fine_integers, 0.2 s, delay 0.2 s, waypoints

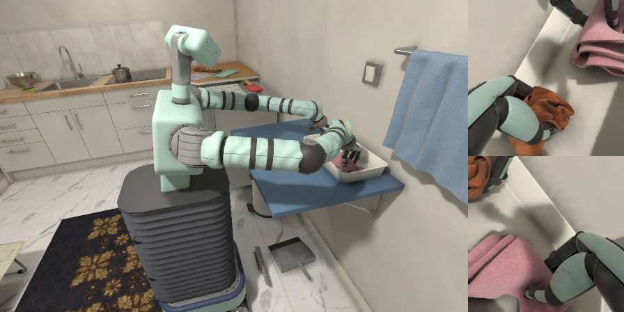R 690 -131 879, 0 0 -100, 99 15 0, 10, tips 14 17 105, 18 40 105, 4 39 105. L 690 18 876, 0 0 -100, -91 41 0, 7, tips 7 -32 103, 18 -49 105, 3 -55 104. Base. Camera 93 -826 1436, 15 84 -52, 98 -21 -7
69017,-13072,87868,-20504,-23751,3,1028,1416,1657,10509,1804,3988,10479,372,3901,10550,68991,1843,87616,16982,-26411,-71,734,693,-3186,10279,1819,-4894,10471,327,-5466,10436,0,0,0

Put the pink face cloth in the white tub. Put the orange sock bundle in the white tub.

69005,-13066,87875,-20392,-23837,-101,0,1604,5034,9384,1473,2105,9437,402,2888,10021,69117,1866,87582,17002,-26404,-95,0,1554,-5422,9324,1692,-3293,9729,348,-4685,10143,0,-33,-2
